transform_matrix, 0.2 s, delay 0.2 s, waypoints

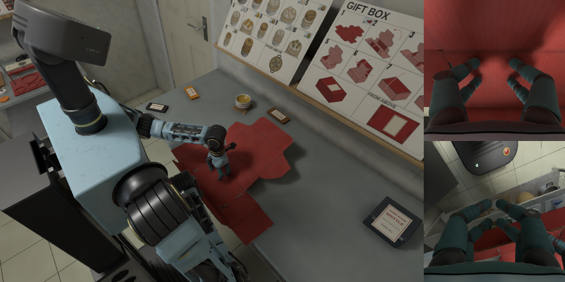R 203 -65 844, 9 7 -99, 34 93 10, 5, tips 19 -11 131, 19 10 131, -19 10 131, -19 -11 131. L 395 24 818, 0 0 -100, -5 -100 0, 45, tips 19 30 131, 19 -30 131, -19 -31 131, -19 31 131. Base. Camera 45 -478 1703, 36 56 -75, 80 -60 -6
right matrix: -0.935 0.342 0.093 0.203 0.349 0.934 0.073 -0.065 -0.062 0.101 -0.993 0.844; gripper: 0.005; thumb: 0.019 -0.011 0.131; index: 0.019 0.010 0.131; middle: -0.019 0.010 0.131; ring: -0.019 -0.011 0.131
left matrix: 0.999 -0.048 0.005 0.395 -0.048 -0.999 0.001 0.024 0.005 -0.001 -1.000 0.818; gripper: 0.045; thumb: 0.019 0.030 0.131; index: 0.019 -0.030 0.131; middle: -0.019 -0.031 0.131; ring: -0.019 0.031 0.131
base: 0.000 0.000 0.000

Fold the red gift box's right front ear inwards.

right matrix: -0.704 0.699 -0.122 0.189 0.644 0.702 0.305 -0.098 0.300 0.136 -0.944 0.842; gripper: 0.004; thumb: 0.019 -0.012 0.131
left matrix: 0.999 -0.050 -0.002 0.394 -0.050 -0.999 0.001 0.025 -0.002 -0.001 -1.000 0.811; thumb: 0.019 0.031 0.131; index: 0.019 -0.031 0.131; middle: -0.019 -0.037 0.132; ring: -0.019 0.033 0.132
